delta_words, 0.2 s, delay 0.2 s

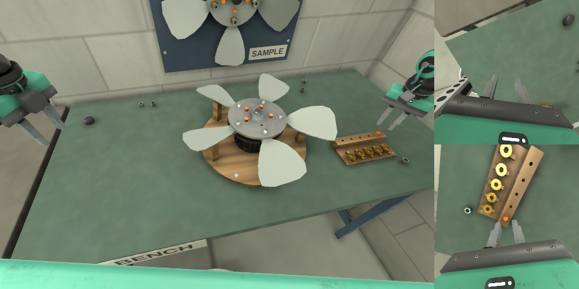R 561 461 477, -1 100 0, -72 -1 70, 24. L -376 327 310, 0 100 0, 30 0 96, 40. Base. Head 3 50. Camera 532, 0 77 64, 100 0 0

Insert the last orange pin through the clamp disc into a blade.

R left 1 down 24 near 1 close 3 L right 0 tipaway 0 B500500500 E499500
